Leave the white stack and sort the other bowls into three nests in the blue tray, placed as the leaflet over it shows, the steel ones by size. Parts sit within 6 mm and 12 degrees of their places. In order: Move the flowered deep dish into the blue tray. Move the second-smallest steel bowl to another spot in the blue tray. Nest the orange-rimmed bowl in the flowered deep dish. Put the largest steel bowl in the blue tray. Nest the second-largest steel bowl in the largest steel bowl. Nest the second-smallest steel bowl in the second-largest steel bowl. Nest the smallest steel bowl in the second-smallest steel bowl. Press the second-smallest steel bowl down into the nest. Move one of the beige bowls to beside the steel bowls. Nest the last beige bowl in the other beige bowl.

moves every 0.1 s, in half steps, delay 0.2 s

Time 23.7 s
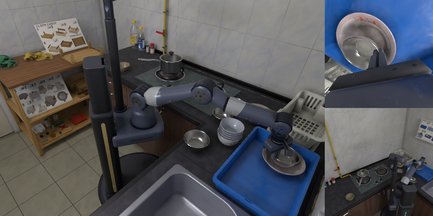C536 R634692416521598507407522471004e548624453

R475426481498512498500
R453436460500524500500
R438448442502532500500
R434462435502536500500
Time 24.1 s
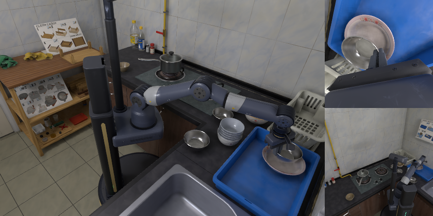C536 R632682414522597505406523474004e546619454

R431472430500538500500
R431478430498538500500
R431484430500538500500
R433490429500538500500
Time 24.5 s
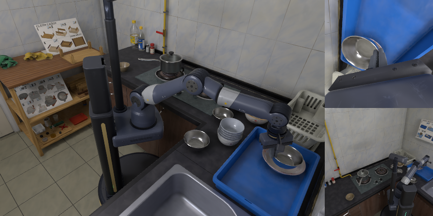C536 R616673398523597499403523503004e535608449

R435498427500538500500
R439504430498538500500
R445510440498534500500
R456512454500526500500
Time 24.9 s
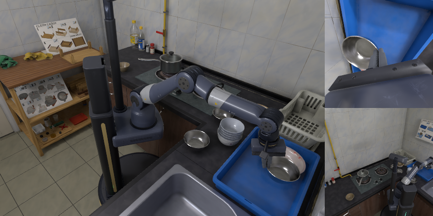C536 R604672385522597494407523527004e529606445

R475506472500514500500
hold
R500498502
hold
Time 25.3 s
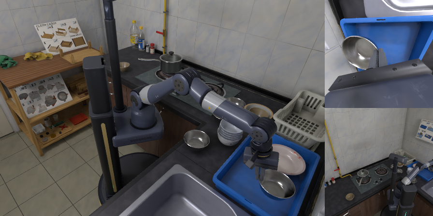C536 R595674374520597490414523545004e526606442

hold
hold
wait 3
R498528502
R498560500
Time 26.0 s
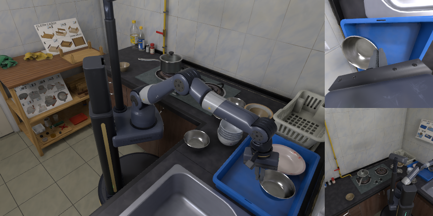C536 R595674374520597490414523545004e526606442

R500576500
R500574500
R500558500
R498540502
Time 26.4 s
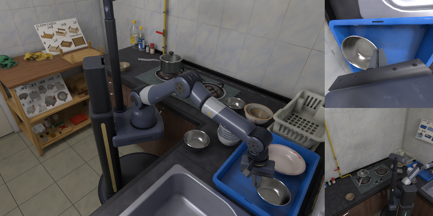C536 R595687374520597490414523545004e527608440

R498518502
hold
hold
R498500502500502500512
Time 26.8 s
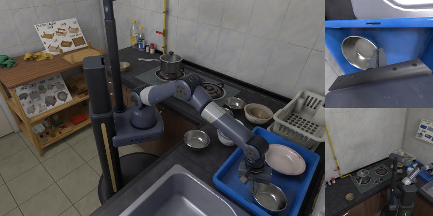C536 R595694374520597490414523545004e528611439

hold
R500498502
hold
hold
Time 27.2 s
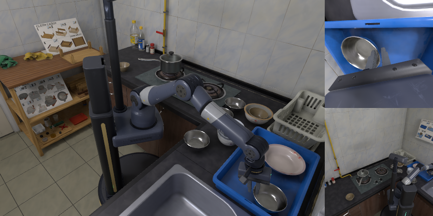C536 R595695374520597489414523546016e528611439

hold
R496472509500496500503
R496448522500492502500
R508450549499482506500
R523468574498472510500
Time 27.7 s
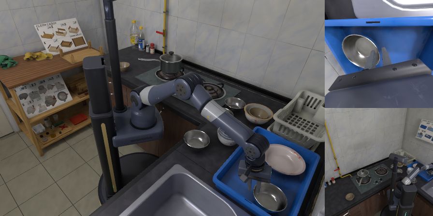C536 R595691375520597490413523544019e528610440

R531476586498466512500
R530480590497464514500
R530484590497464514500
R528484590496464511500
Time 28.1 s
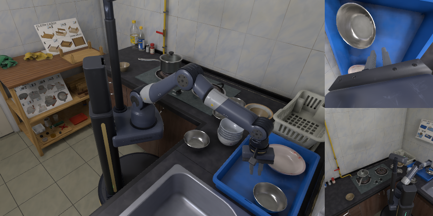C536 R600684391515599492404516524019e529603447

R527486587496464511500
R529486588496466511500
R528488590494466511500
R526488591494464509500
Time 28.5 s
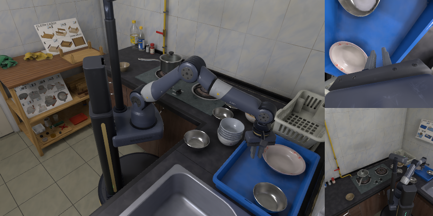C536 R607681410508599492400508497019e532600457

R526488589492464509500
R526490589492464509500
R526490589492466509500
R524488589490466508500
